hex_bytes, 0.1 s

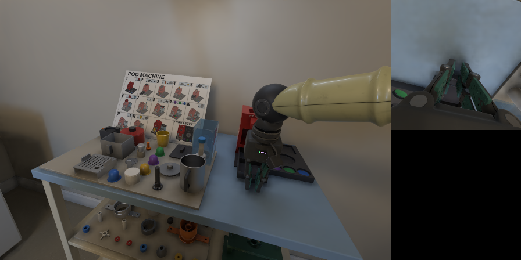R 185 310 409, 4 99 12, -97 1 26, 15. Camera 341, 2 38 93, 100 -7 0

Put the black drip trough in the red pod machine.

7BF7FB808800800800EFA
